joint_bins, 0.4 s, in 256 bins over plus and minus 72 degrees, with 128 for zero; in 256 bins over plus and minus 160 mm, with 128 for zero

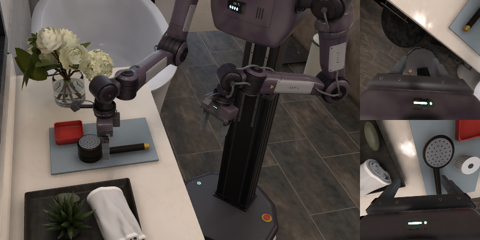R joints 16 2 -5 81 25 -98 29, 529 -238 115, 0 0 -100, -77 -64 0, 110. L joints -12 15 -42 121 -4 -93 36, 311 22 145, 16 -8 -98, -22 -97 4, 69. Torso joints 898. Base. Camera 1317 484 1057, -68 -39 -62, -54 84 6

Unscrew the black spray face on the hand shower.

131 134 129 124 159 126 169 255 155 124 100 105 128 147 137 140 128 128 128 128
